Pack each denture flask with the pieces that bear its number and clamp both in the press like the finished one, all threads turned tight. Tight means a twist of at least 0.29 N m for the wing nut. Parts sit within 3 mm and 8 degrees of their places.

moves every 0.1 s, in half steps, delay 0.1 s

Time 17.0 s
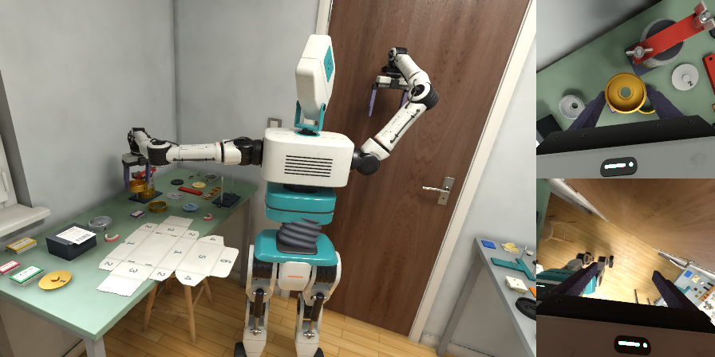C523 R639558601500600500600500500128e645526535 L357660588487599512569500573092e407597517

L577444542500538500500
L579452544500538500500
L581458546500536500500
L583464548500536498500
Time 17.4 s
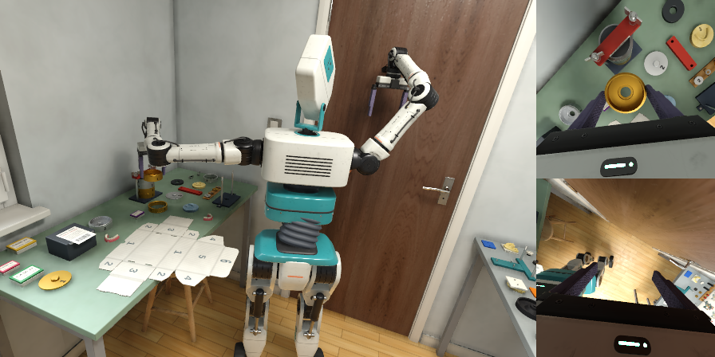C523 R639558601500600500600500500128e645526535 L376649599491599515588501548092e407596518

L586470549500538498500
L586476549502536500500
L588480549502536500500
L586484549500536500500
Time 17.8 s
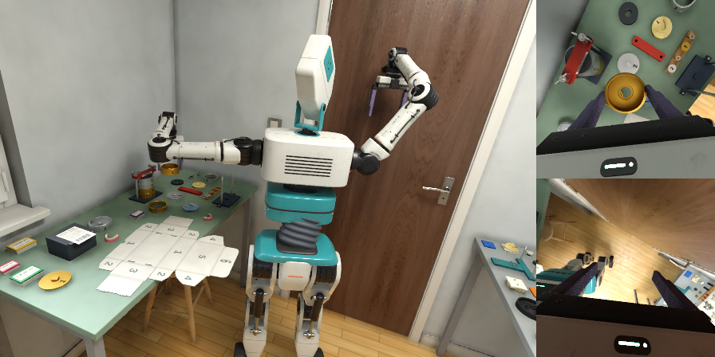C523 R639558601500600500600500500128e645526535 L393646608495598517597500525092e406594524

L586492549500536498500
L585500547502536500500
L587506545502536500500
L587514543500536500500
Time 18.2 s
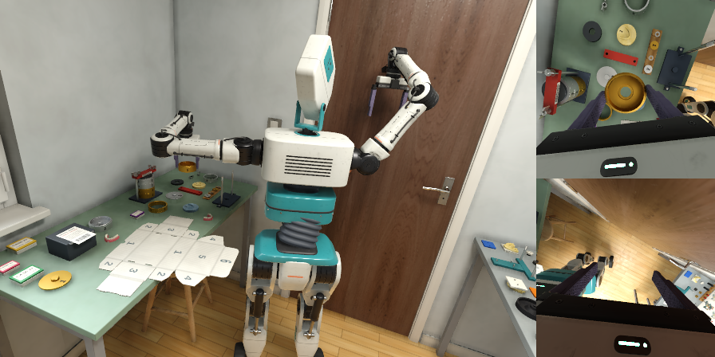C523 R639558601500600500600500500128e645526535 L412646619500598517600500497092e405591533

L585524540500536500500
L582534536500536498500
L580542530500536498500
L577550522502536500500
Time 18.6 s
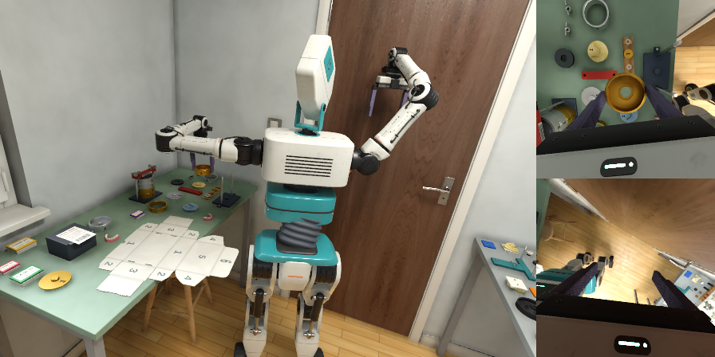C523 R639558602500600500600500500128e645526535 L432656628506599516594500466092e406591544

Re500500502 L572558515502536500500e508496537
L567564507500532500500
L563568504502526500500
L556572494500514500500
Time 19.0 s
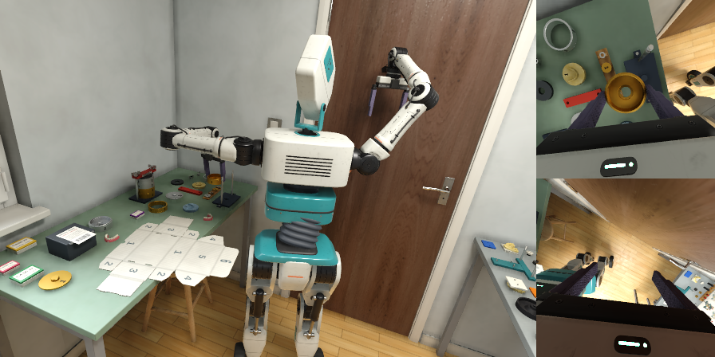C523 R639558602500600500600500500128e645526536 L445670630509599515585500447092e408591552

L547566491
L535550490
L523532492
L512514495
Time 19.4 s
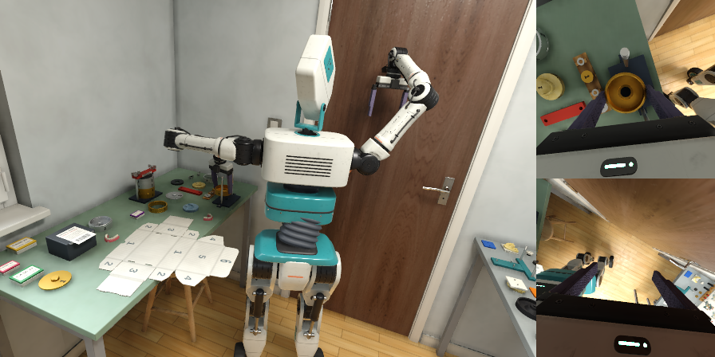C523 R639558602500600500600500500128e645526536 L454682628509599514584500446092e410594557

hold
hold
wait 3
L498494500
hold
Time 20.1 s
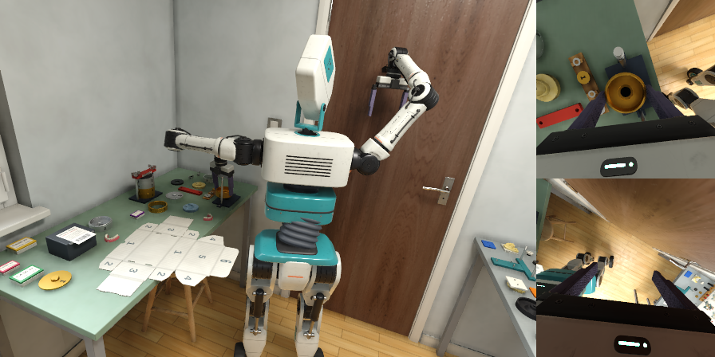C523 R639558602500600500600500500128e645526536 L454683628509599514584500446092e410594557

hold
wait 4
L516500494
L529506489
L525512491
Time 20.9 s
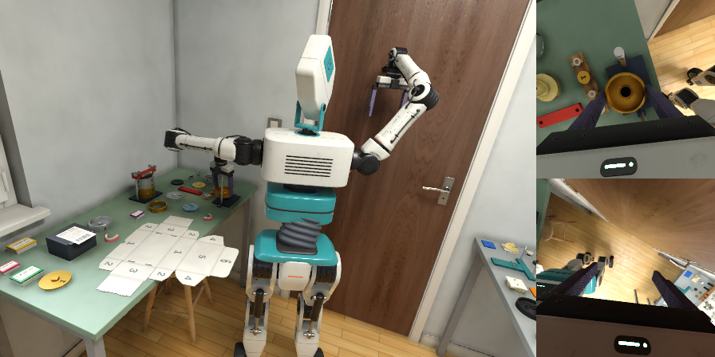C523 R639558601500600500600500500128e645526536 L456684627509599514584500446092e410594558

L512516497502500498500
L502518498
L500514498
L500506500
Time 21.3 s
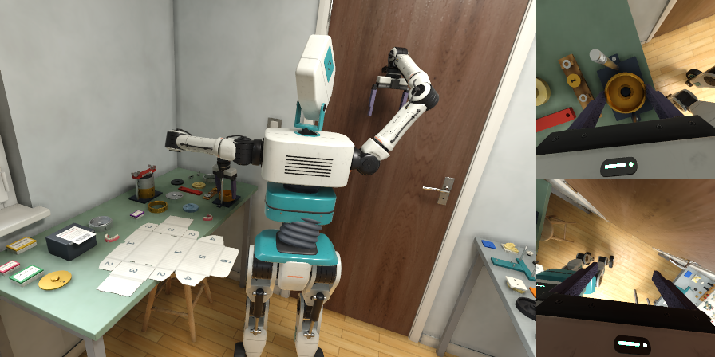C523 R639558602500600500600500500128e645526536 L458688626510598515584500446092e410596559

hold
hold
hold
L502500500498500500512
hold
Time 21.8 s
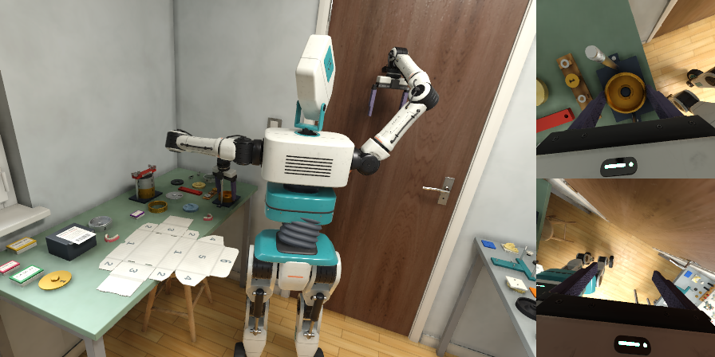C523 R639558601500600500600500500128e645526536 L458689626509598515584500446092e411596560

hold
hold
hold
hold
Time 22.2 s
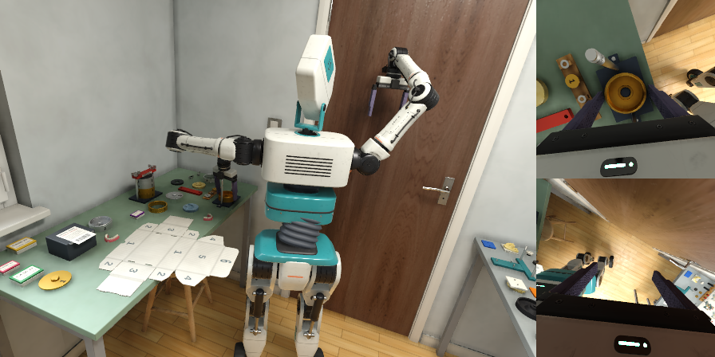C523 R640558601500600500600500500128e645526535 L458689626509598515584500446104e411596560

L500486498
L500462498
L490436501498496502500e495480490
L472420505494492505500e493476491
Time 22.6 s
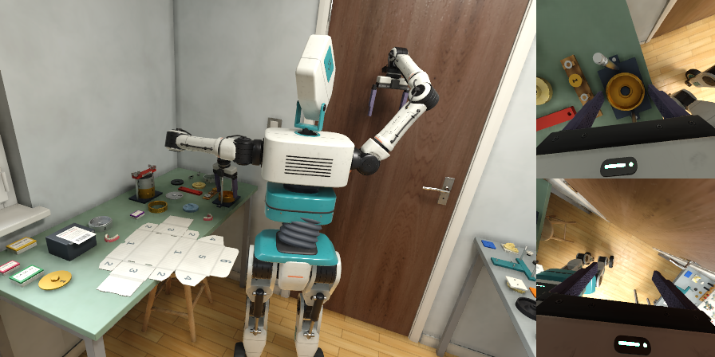C523 R640558601500600500600500500128e645526535 L457678627508599514585500448104e410593558

L451432515490490505500e500482496
L426464528490488505500e503490506
L418500545490488505500e511494525
L426532558490488505500
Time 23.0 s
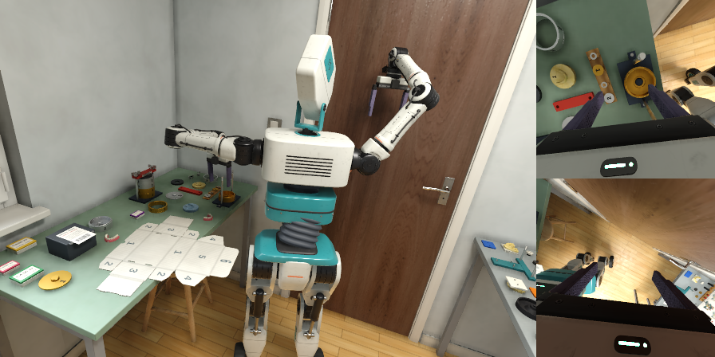C523 R640558601500600500600500500128e645526535 L443672632504600508589500455104e410591560

L449544570490488505500
L478546575490488505500
L501534568494490505500
L515520553496492504500
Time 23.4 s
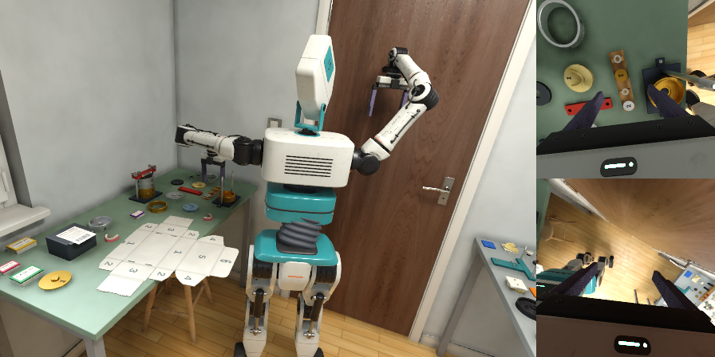C523 R640558602500600500600500500128e645526535 L437681647502600501593499463104e419593576

L517508532
L509502513
hold
hold
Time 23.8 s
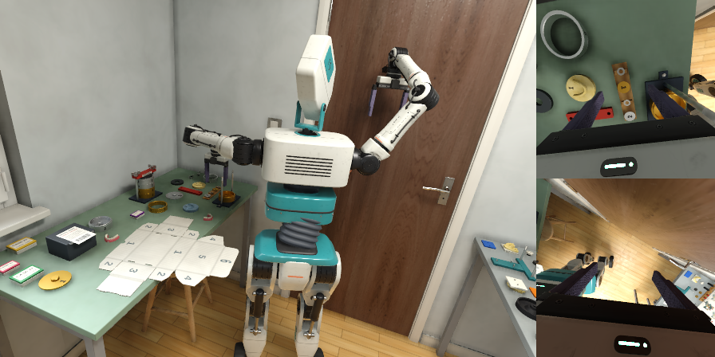C523 R640558601500600500600500500128e645526536 L439682651500600500593500464104e423594581

hold
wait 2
L498506502500500500460
L496512504500500500460
L496516504500500500460
